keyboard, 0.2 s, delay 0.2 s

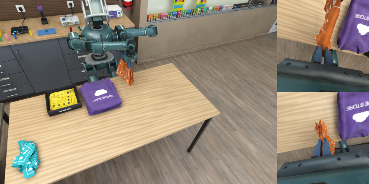R -24 831 1088, -5 99 9, -90 -1 -43, 5. L -83 834 1216, 5 99 -10, -90 0 -44, 9. Base. Camera 1102, 4 72 70, 100 -6 0

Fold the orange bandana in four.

R> x1 L> x4 B -2 -34 0.0
